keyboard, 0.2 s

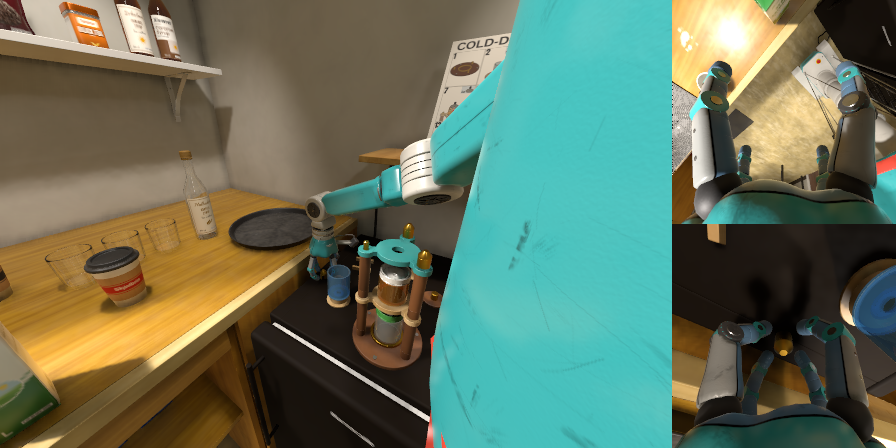R -35 421 554, 0 100 0, -73 0 -68, 40, tips 0 -27 123, 27 0 124, 0 27 123, -27 0 123. L -395 16 34, 0 100 0, 53 0 85, 126, tips 0 73 123, 73 0 123, 0 -73 123, -73 0 123. Base. Head -58 25. Camera 442, 0 42 91, 100 0 0

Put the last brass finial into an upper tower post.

R> x2 thumb 0 3 0 index -3 0 0 middle 0 -3 0 ring 3 0 0
